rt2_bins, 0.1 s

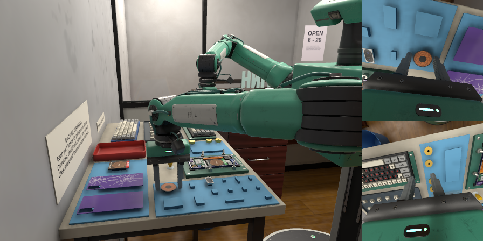R 459 -235 117, 0 0 -100, -2 100 0, 36. L 650 126 23, 0 0 -100, 100 2 0, 50. Base. Camera 692 735 377, -12 -95 -27, -99 13 -1

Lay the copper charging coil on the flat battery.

0 128 128 128 128 128 128 171 128 128 128 128 128 128 146 128 128 128
